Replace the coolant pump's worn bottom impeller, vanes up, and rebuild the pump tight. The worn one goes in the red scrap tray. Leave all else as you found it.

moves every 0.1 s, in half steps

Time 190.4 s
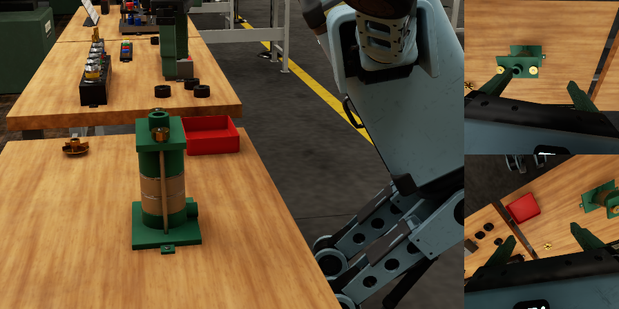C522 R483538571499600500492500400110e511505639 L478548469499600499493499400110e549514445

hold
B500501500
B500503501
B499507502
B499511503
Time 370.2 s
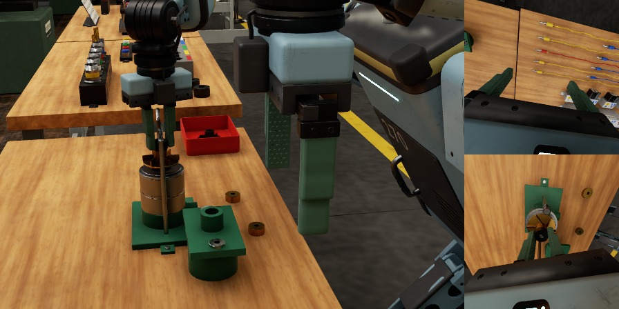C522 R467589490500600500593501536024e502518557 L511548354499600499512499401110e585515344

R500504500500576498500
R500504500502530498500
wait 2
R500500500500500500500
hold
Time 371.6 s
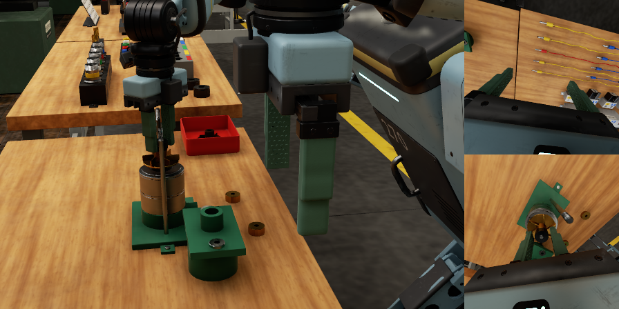C522 R467590490500600500549500587033e500524559 L511548354499600499512499401110e585515344

R500500498500382502500e495516505
R500500500500382500500
R500498502500382500500
R500500500498382500500
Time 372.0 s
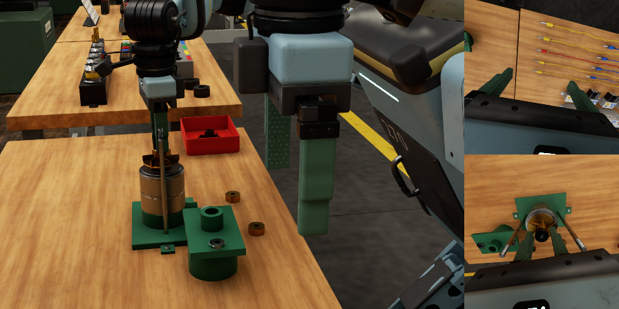C522 R467590490500600500463500593033e498529560 L511548354499600499512499401110e585515344

R500500500498382500500e495516503
R500500500500382502500
R500500500500384502500
R500500500498384500500e496514501
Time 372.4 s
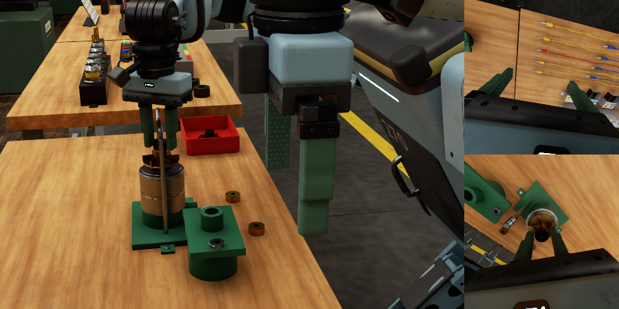C522 R467590490500600500404500529033e497533561 L511548354499600499512499401110e585515344

R500500500498382500500
R500500500500380500500
R500500500500382502500
R500500498498386502500e500504502
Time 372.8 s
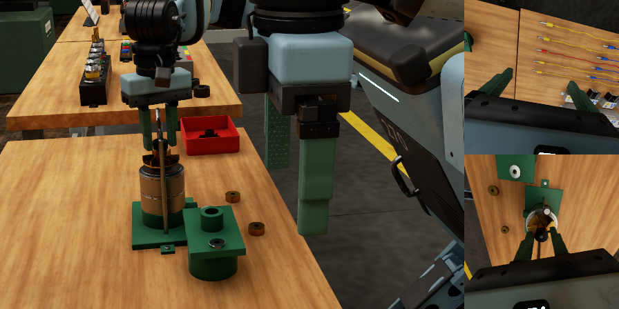C522 R467590490500600500417500444033e496536561 L511548354499600499512499401110e585515344

R500500500500390500500
R500498500500388500500e498502498
R500500500500384500500
R500500500500382500500
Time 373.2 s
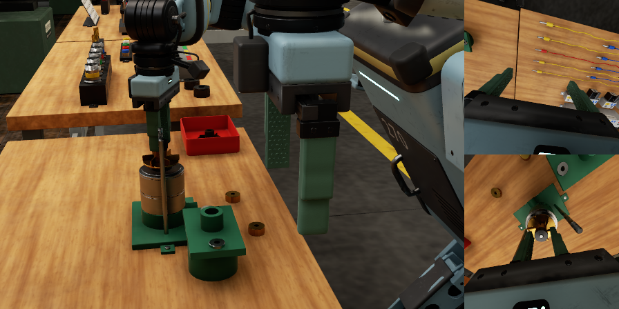C522 R467589490500600500488500401033e496537561 L511548354499600499512499401110e585514344

R500502500500382500500e498514502
R500500500498382502500
R500500500498388500483
R500500500500460500500e500500500
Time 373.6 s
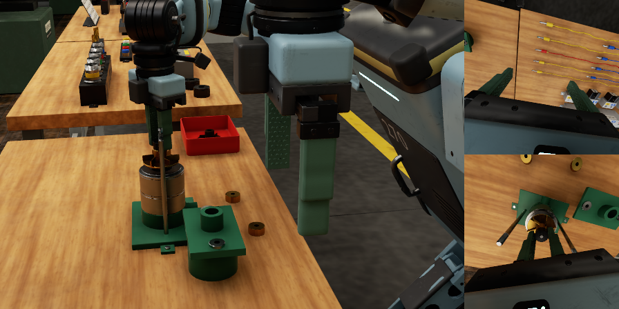C522 R467590490500600500563500422025e495541561 L511548354499600499512499401110e585514344

R500500500500554500500
R500500500502604500500
R500500500502616500500e503484497
R500502500500616498490
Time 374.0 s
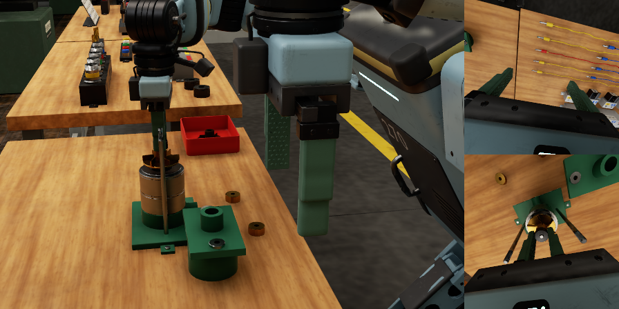C522 R467590490500600500493500400024e496538561 L511548354500600499512499401110e585514344

R500502500500614498500
R500502500500616498500
R500502500500616498500e503484497
R500502500502614498500
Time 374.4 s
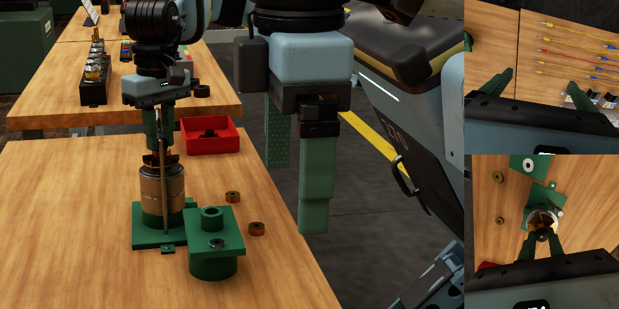C522 R467590490500600500419500441024e497535561 L511548354499600499512499401110e585514344

R500502500502614498500
R500502500500616498500
R500502500500616498500e505482497
R500502500500616498500
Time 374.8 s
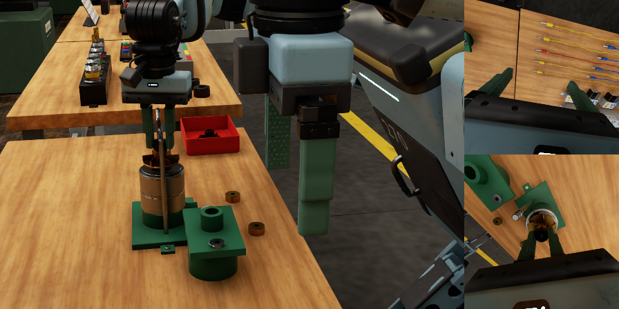C522 R467590490499600500403500524024e497532561 L511548354500600499512499401110e585515344

R500502500500614498500
R500502500500616498500e504482493
R500502500500612498500
R500502500500576498500
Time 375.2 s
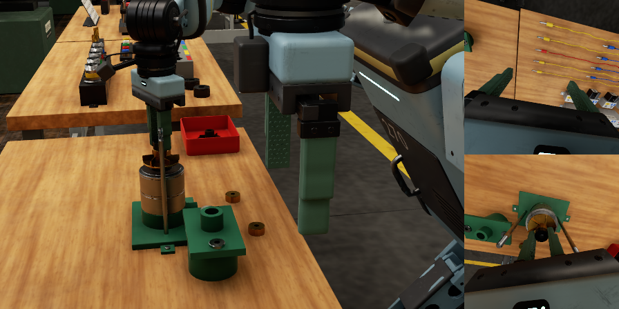C522 R467590490499600500452500588024e499528560 L511548354499600499512499401110e585514344

R500502500500530498500
hold
hold
R500502500500514498500
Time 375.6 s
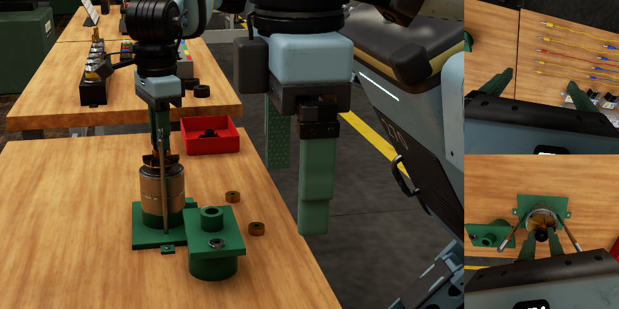C522 R467590490499600500459500591024e499527560 L511548354499600499512499401110e585514344

R500502500500530498500
R500502500500536498500
R500502500500536498500
R500502500500536498500e503492497
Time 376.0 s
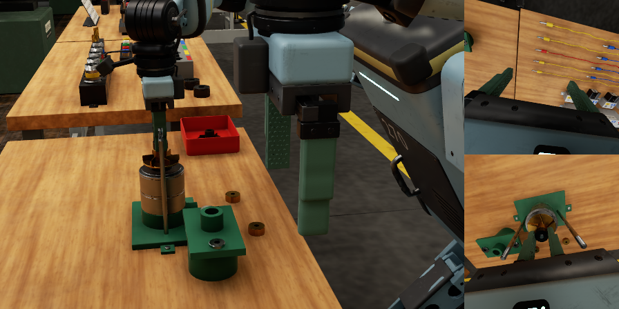C522 R467590490500600500486500599024e499527560 L511548354499600499512499401110e585514344

R500502500500536500500
R500502500500536500500
R500502500500536500500
R500502500500536500500
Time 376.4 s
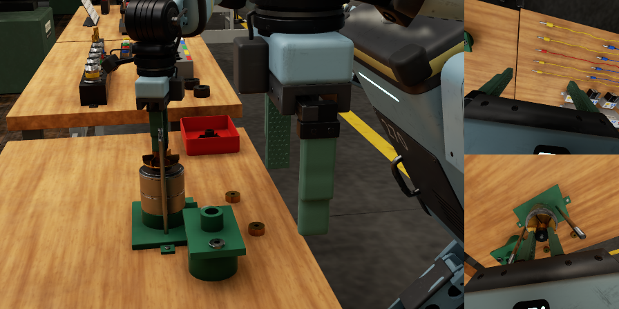C522 R467590490500600500513500599024e500525559 L511548354499600499512499401110e585515344

R500502500500536500500
R500502500500536498500
R500502500500536498500
R500502500500536500500e503488495
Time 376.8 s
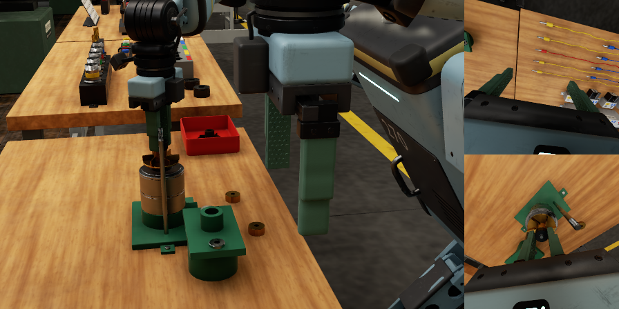C522 R467590490500600500540500591024e500524559 L511548354499600499512499401110e585515344

R500502500500536500500
R500502500500536500500
R500502500500536500500
R500502500500536500500
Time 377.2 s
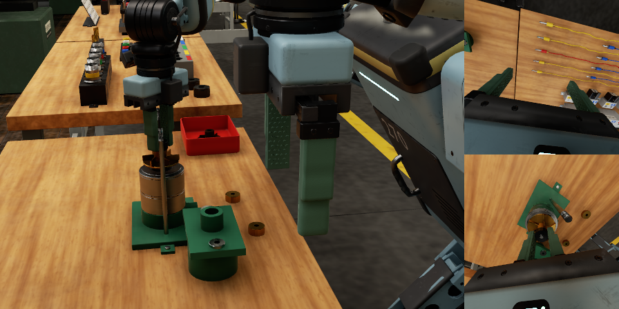C522 R467590490500600500563501577024e501521558 L511548354499600499512499401110e585514344

R500502500500536500500
R500500500500498500500
hold
hold
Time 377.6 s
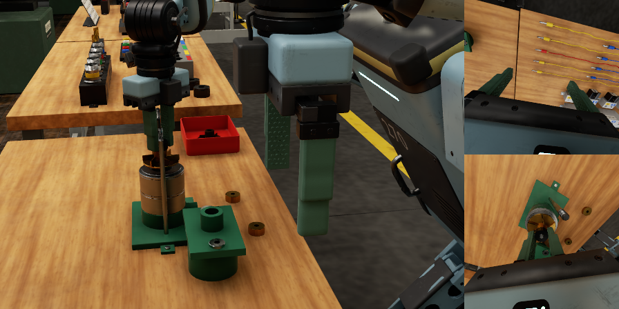C522 R467590490500600500566500575024e501521558 L511548354499600499512499401110e585514344

hold
hold
R500500500500498500511
hold
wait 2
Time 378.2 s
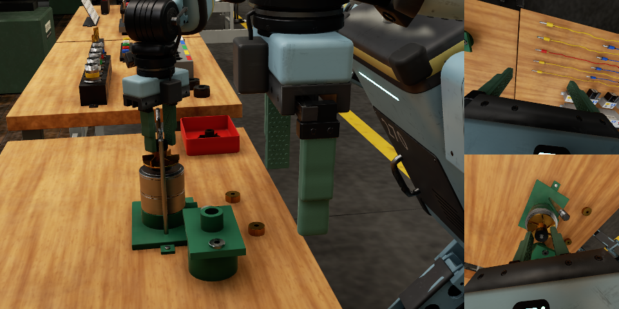C522 R467590490500600500566500575035e501521558 L511548354499600499512499401110e585514344

hold
R500490500
R500478500
R518470502500492500500
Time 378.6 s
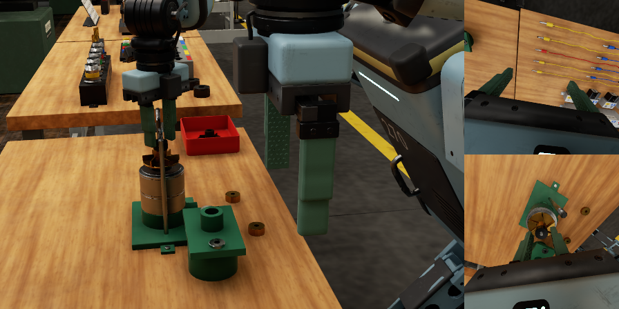C522 R468587490500600500565500576035e501521558 L511548354499600499512499401110e585514344

R545472502500480500503
R570478491500468500500
R583484475500460500508
R579498450500456500500e501486469
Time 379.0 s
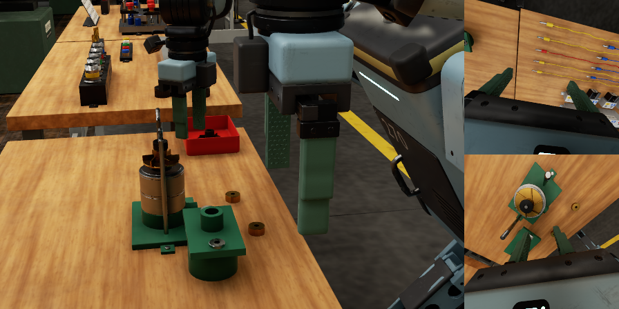C522 R483582486499600499543501590046e504517560 L511548354499600499512499401110e585514344

R566514424500454500506e489496436
R543532405500452498500e480512412
R523546395500450498500
R508554399500452500500
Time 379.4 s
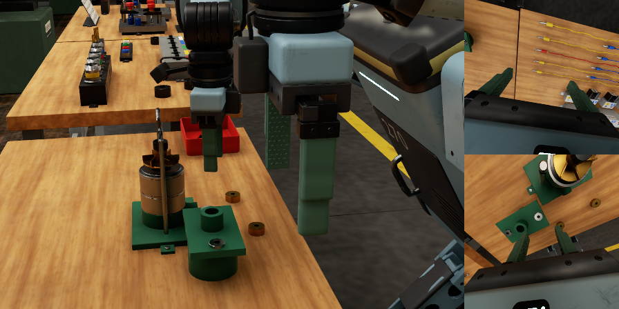C522 R491590465500600501507499600052e500519542 L511548354500600499512499401110e585514344

R499554412498456500500
R495546438498466500500
R493534466498478502500
R495520487498490502500
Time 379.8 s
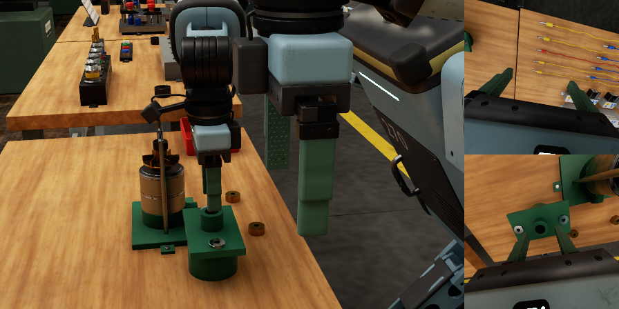C522 R490599453500600500485500599052e497527528 L511548354500600499512499401110e585514344

R499508496
hold
hold
hold
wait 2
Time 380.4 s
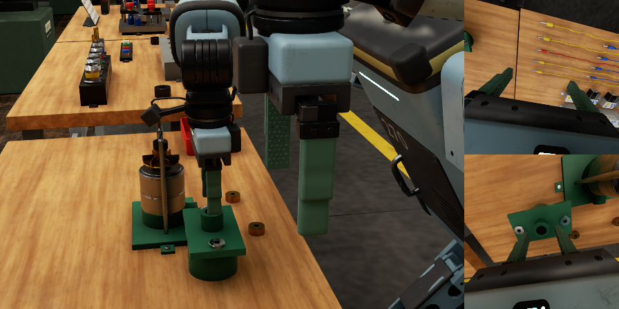C522 R490599453500600500485500599052e497528528 L511548354499600499512499401110e585514344

R498508500
R498520500
R500530500
R500536500500502500500
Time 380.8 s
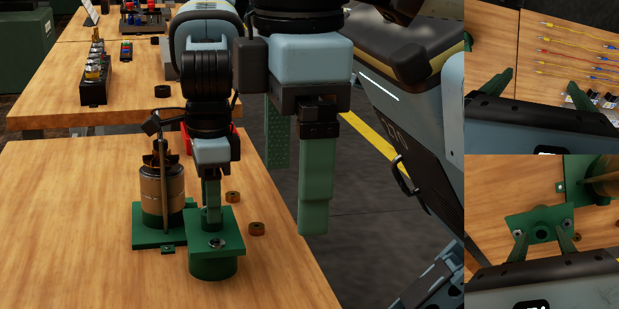C522 R490604453500600500485500599052e497530527 L511548354499600499512499401110e585514344

R500532500
R500522500
R500512500
hold
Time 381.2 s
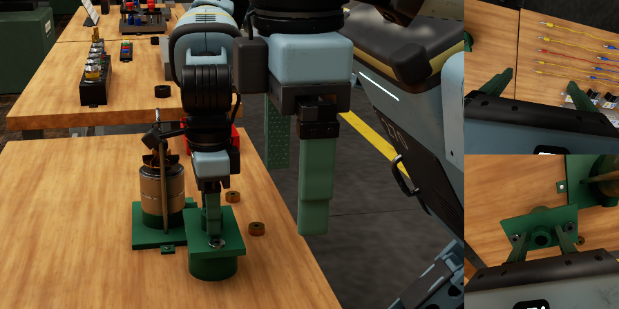C522 R490609453500600500486500599052e496533527 L511548354499600499512499401110e585514344

hold
hold
R500498500500500500474
hold
R500500500
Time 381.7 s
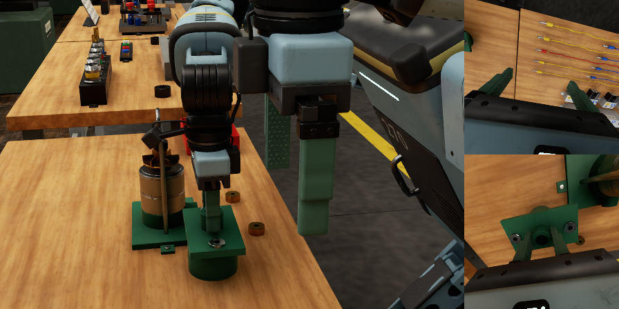C522 R490608453500600500485500599036e496533527 L511548354499600499512499401110e585514344

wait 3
R500496500
R500486500
R501466506502500500500
R499444514
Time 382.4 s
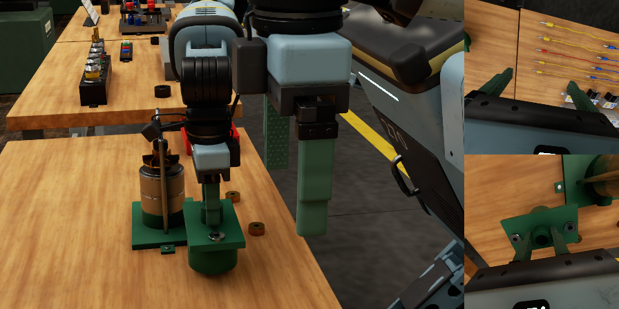C522 R490604454500600501485499599036e496531527 L511548354500600499512499401110e585514344

R499422531500500500500
R497412551e512450558
R494412562e514452567
R491414570e517458573
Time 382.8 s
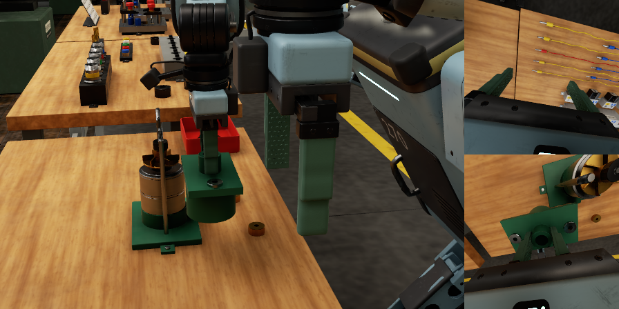C522 R489586465500600500486500599036e499522538 L511548354499600499512499401110e585514344

R488416573e519464574
R485418577e523468575
R479424577e521476570
R471432576e521484564
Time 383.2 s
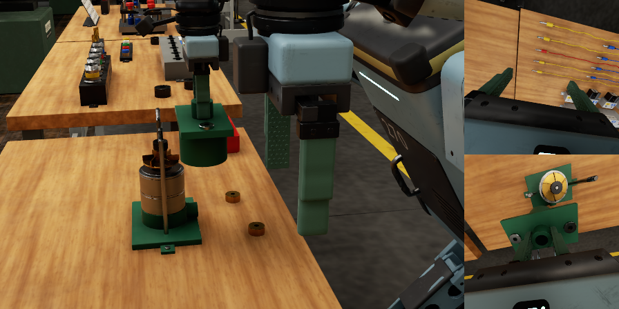C522 R485570482500600500485500599036e503515555 L511548354499600499512499401110e585514344

R462446563e516492549
R455464547e508500530
R459480528e501504513
R469494512e498506502
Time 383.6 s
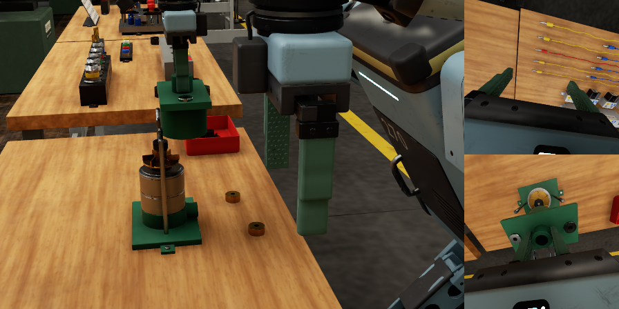C522 R477563491500600500486500599036e505515562 L511548354500600499512499401110e585514344

R481500502e497504497
Re498500498
R498498500
hold
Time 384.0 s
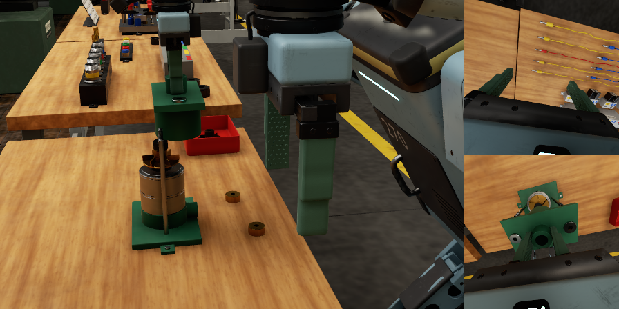C522 R475564491500600501486499599036e505516562 L511548354499600499512499401110e585514344

hold
hold
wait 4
R486496497
R473500494498498500500
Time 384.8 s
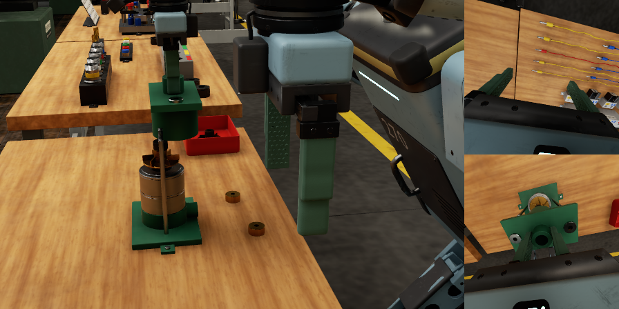C522 R473564491500600500486500599036e504516561 L511548354499600499512499401110e585514344

R465512492
R467524493
R479532495
R492532498
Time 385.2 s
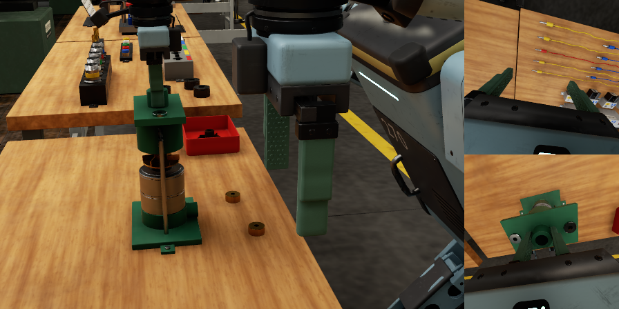C522 R467570490501600500485500599036e502520558 L511548354500600499512499401110e585514344

R500526500
R502518500
R502510500
hold
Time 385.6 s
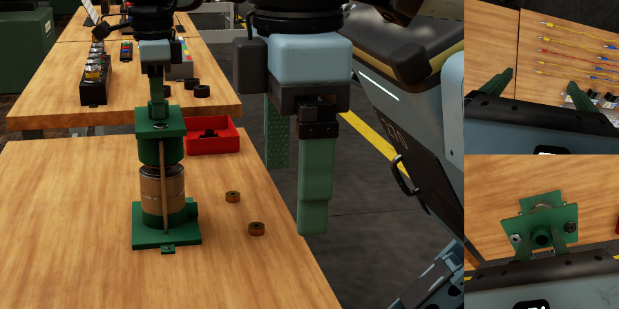C522 R467575490500600500485500599036e501522559 L511548354500600499512499401110e585514344

hold
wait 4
R500496500500502500500
R500498502
R502502502
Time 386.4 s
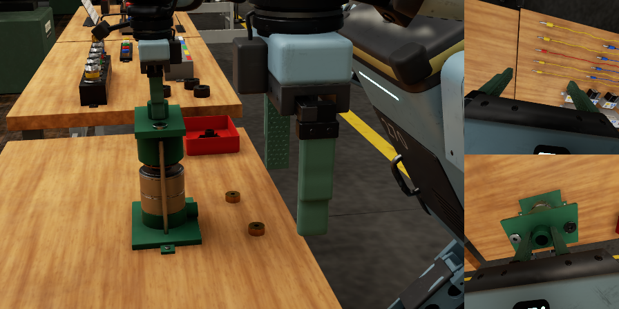C522 R467575490500600500486500599036e501522559 L511548354500600499512499401110e585514344

R502508500
R500510500
R500510500e500500500
R502508500e502498500
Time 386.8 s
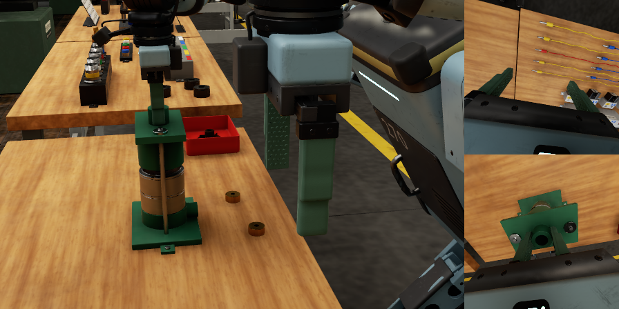C522 R467578490500600500486500599036e500523559 L511548354500600499512499401110e585514344

R502506500
R500508500
R500512500
R500508500
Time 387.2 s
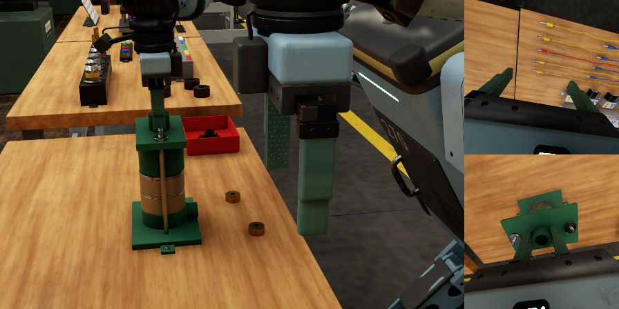C522 R467580490500600500486500599036e500524559 L511548354499600499512499401110e585515344

hold
hold
R500496500
hold
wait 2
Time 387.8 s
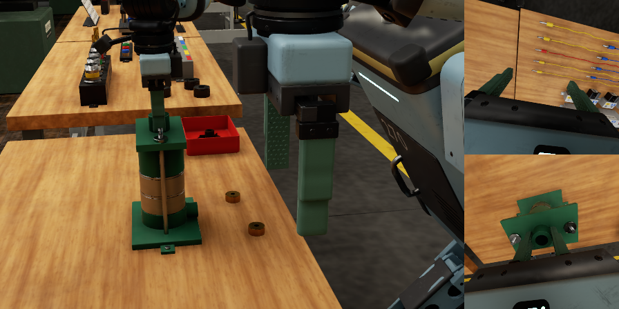C522 R467580490500600500486500599036e500524559 L511548354500600499512499401110e585515344

R500500500500500500516
hold
hold
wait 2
R500490500
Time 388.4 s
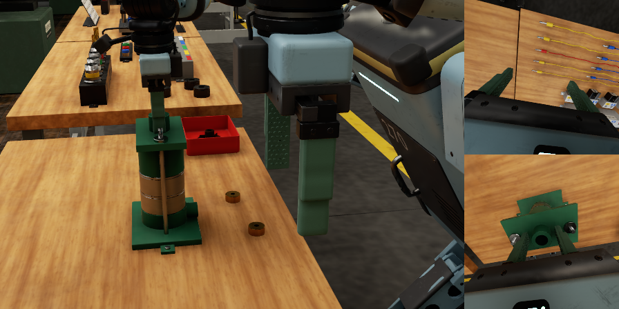C522 R467580490500600500486500599052e500524559 L511548354499600499512499401110e585515344

R502478500
R516462501500486502500
R534454501500468502500
R557470500500452500500
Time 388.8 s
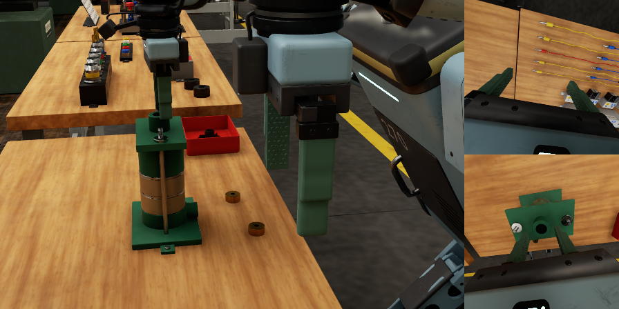C522 R471573490500600500474500597052e502521561 L511548354500600499512499401110e585515344

R577498494500440500496
R586538490500426500500
R587570484500416498496e489526504
R580592481500410498500
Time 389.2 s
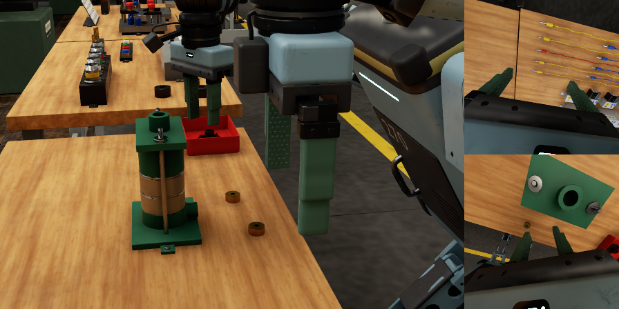C522 R489580488500600500427500569044e501524563 L511548354499600499512499401110e585515344

R572602481500410500500
R565610482498408500500
R557610482498408500500e475562472
R549608484498414500500e480554469
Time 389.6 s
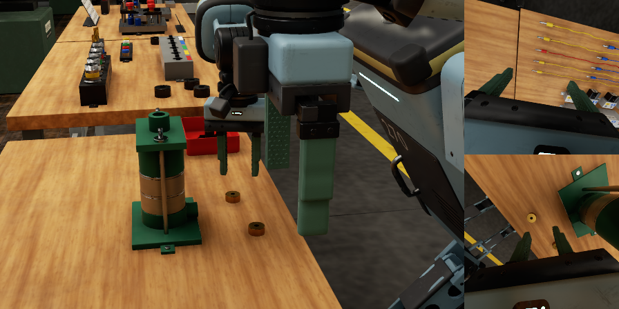C522 R503603483500600500400500505044e496536559 L511548354499600499512499401110e585514344

R538600488500424500500
R523574491500444500500
R511546496498464498500
R504522499500482500500
